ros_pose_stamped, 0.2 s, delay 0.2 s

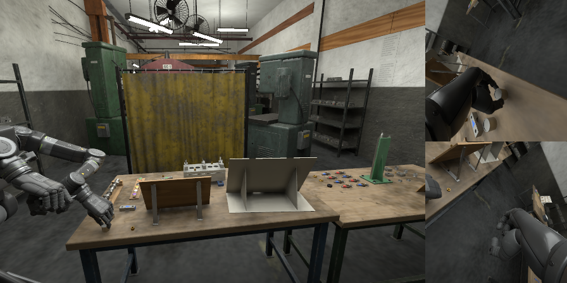R 403 -250 232, 0 -17 -98, 100 4 0, 11, tips 17 29 106, 17 66 108, 6 43 74, -10 40 66, -21 39 60. L 446 -28 28, 13 22 -97, -87 50 0, 13, tips 15 -26 124, 16 -66 125, 7 -43 68, -10 -40 60, -21 -39 54. Base. Camera 797 -830 590, 14 96 -26, 99 -15 -1
right_pose: {position: {x: 0.4026, y: -0.2504, z: 0.2317}, orientation: {x: 0.689, y: 0.719, z: -0.062, w: 0.061}}
right_gripper: {position: 0.0110}
right_thumb: {thumb_x: 0.0174, thumb_y: 0.0285, thumb_z: 0.1061}
right_index: {index_x: 0.0175, index_y: 0.0659, index_z: 0.1077}
right_middle: {middle_x: 0.0065, middle_y: 0.0431, middle_z: 0.0740}
right_ring: {ring_x: -0.0098, ring_y: 0.0401, ring_z: 0.0659}
right_little: {little_x: -0.0214, little_y: 0.0388, little_z: 0.0597}
left_pose: {position: {x: 0.4462, y: -0.0276, z: 0.0284}, orientation: {x: -0.497, y: 0.858, z: 0.062, w: 0.111}}
left_gripper: {position: 0.0133}
left_thumb: {thumb_x: 0.0150, thumb_y: -0.0262, thumb_z: 0.1240}
left_index: {index_x: 0.0156, index_y: -0.0657, index_z: 0.1253}
left_middle: {middle_x: 0.0066, middle_y: -0.0434, middle_z: 0.0683}
left_ring: {ring_x: -0.0097, ring_y: -0.0403, ring_z: 0.0601}
left_little: {little_x: -0.0206, little_y: -0.0395, little_z: 0.0544}
base: {forward: 0.0000, left: 0.0000, turn_left: 0.000}

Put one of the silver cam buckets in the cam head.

right_pose: {position: {x: 0.4026, y: -0.2505, z: 0.2316}, orientation: {x: 0.689, y: 0.719, z: -0.062, w: 0.061}}
right_gripper: {position: 0.0117}
right_thumb: {thumb_x: 0.0173, thumb_y: 0.0285, thumb_z: 0.1061}
right_index: {index_x: 0.0174, index_y: 0.0662, index_z: 0.1075}
right_middle: {middle_x: 0.0065, middle_y: 0.0432, middle_z: 0.0742}
right_ring: {ring_x: -0.0098, ring_y: 0.0402, ring_z: 0.0657}
right_little: {little_x: -0.0212, little_y: 0.0388, little_z: 0.0597}
left_pose: {position: {x: 0.4461, y: -0.0267, z: 0.0433}, orientation: {x: -0.497, y: 0.858, z: 0.062, w: 0.111}}
left_gripper: {position: 0.0000}
left_thumb: {thumb_x: 0.0163, thumb_y: -0.0379, thumb_z: 0.1213}
left_index: {index_x: 0.0172, index_y: -0.0549, index_z: 0.1224}
left_middle: {middle_x: 0.0066, middle_y: -0.0435, middle_z: 0.0643}
left_ring: {ring_x: -0.0097, ring_y: -0.0404, ring_z: 0.0578}
left_little: {little_x: -0.0209, little_y: -0.0403, little_z: 0.0518}
base: {forward: 0.0001, left: -0.0001, turn_left: 0.000}
